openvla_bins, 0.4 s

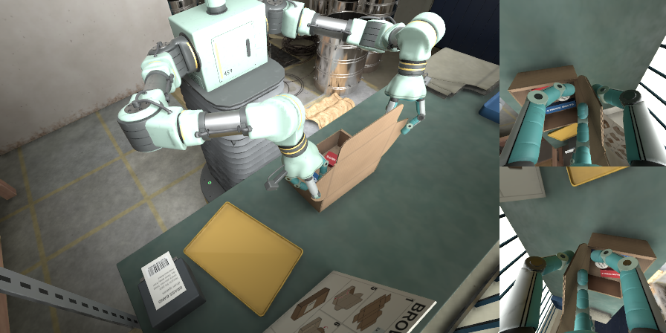R 159 50 651, 43 60 67, -12 -70 70, 30, tips 0 -23 147, 20 12 147, -20 11 147. L 414 -110 742, 4 85 53, 88 22 -43, 29, tips 0 23 147, 20 -11 147, -20 -11 147. Base. Camera 1503, -10 -61 -78

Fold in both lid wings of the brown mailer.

128 122 130 155 165 168 53 128 128 128 128 128 128 128 128 128 122 126 128 125 77 96 52 128 128 128 128 128 128 128 128 128 128 128 128
